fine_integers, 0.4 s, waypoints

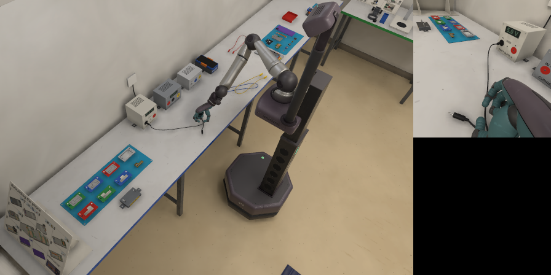R 415 287 44, -29 37 -88, 78 62 0, 9, tips 17 29 106, 18 64 107, 6 43 74, -10 40 66, -21 39 59. Base. Camera -286 1406 1612, 31 -53 -79, -81 -59 8
41540,28705,4437,-11666,-24247,-2955,923,1706,2947,10585,1779,6422,10743,597,4317,7445,-1015,4043,6583,-2125,3930,5929,0,0,0

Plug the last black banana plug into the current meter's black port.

39406,30877,3724,-11516,-24225,-2822,970,1700,2940,10580,1785,6439,10744,617,4374,7398,-1019,4048,6600,-2092,3933,5927,-1,10,0
